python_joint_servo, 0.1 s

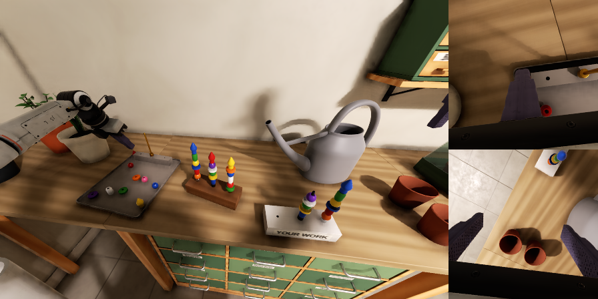R joints 155 55 -125 84 -58 114 -85, 392 -387 327, 0 0 -100, 94 34 0, 128. L joints 85 50 -73 47 -96 72 -12, 673 489 71, 43 -6 -90, -13 -99 0, 0. Torso joints 308. Base. Head 6 35. Camera 158 9 444, 81 9 -57, 10 -99 0
right.servo_j([2.707, 0.954, -2.187, 1.466, -1.011, 1.998, -1.480])
right.gripper.move(0.128)
left.servo_j([1.484, 0.866, -1.277, 0.824, -1.681, 1.257, -0.205])
left.gripper.move(0.000)
torso.move(0.308)
base.move(0.000, 0.000, 0.000)
head.move(0.104, 0.611)

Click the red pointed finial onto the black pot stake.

left.servo_j([1.493, 0.797, -1.275, 0.705, -1.680, 1.247, -0.259])
